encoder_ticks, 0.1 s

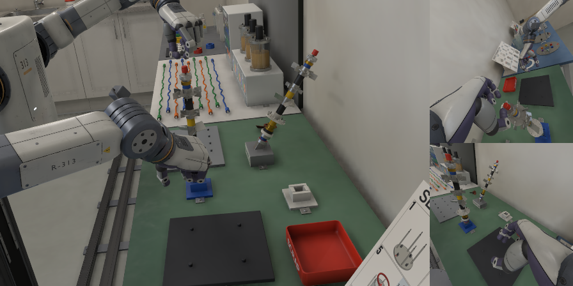R joints 95 84 -100 121 108 -45 12, 443 -252 203, -19 41 -89, 91 42 0, 40, tips 15 19 125, 24 74 125, 7 74 126, -10 40 66, -22 39 60. L joints 112 45 -91 116 101 -49 16, 473 20 357, 6 -19 -98, -50 85 -19, 14, tips 17 -26 106, 17 -68 108, 6 -43 74, -10 -40 66, -22 -39 60. Torso joints 652. Camera 491 -976 612, 3 90 -43, 99 -8 -9
3134,3007,910,3421,3275,1539,2180,40,15,19,125,24,74,125,7,74,126,-10,40,66,-22,39,60,3319,2556,1013,3367,3194,1494,2235,14,17,-26,106,17,-68,108,6,-43,74,-10,-40,66,-22,-39,60,652

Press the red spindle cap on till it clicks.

3134,3007,910,3421,3275,1539,2179,40,15,19,125,24,74,125,7,74,126,-10,40,66,-21,39,60,3290,2598,1029,3393,3181,1555,2231,14,17,-26,106,17,-68,108,6,-43,73,-10,-40,66,-21,-39,59,652
